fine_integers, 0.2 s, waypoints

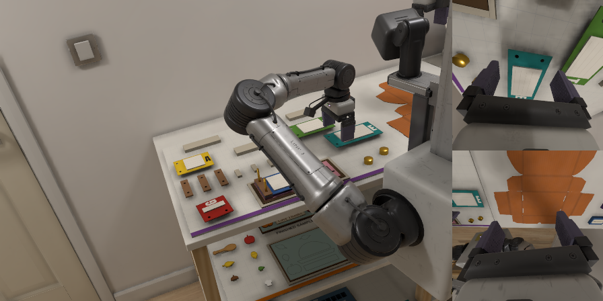R 402 -372 273, 0 0 -100, 0 -100 0, 94. L 408 -22 57, 0 0 -100, 98 -21 0, 94. Base. Camera -381 684 684, 78 -33 -53, -48 -86 -16
40218,-37215,27274,31409,5,-8,9400,40754,-2172,5705,-24383,-19798,-2,9400,0,0,0

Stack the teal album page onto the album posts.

40215,-37216,27280,31414,4,-4,9400,40711,-2140,5450,-24401,-19800,18,9400,1,10,0
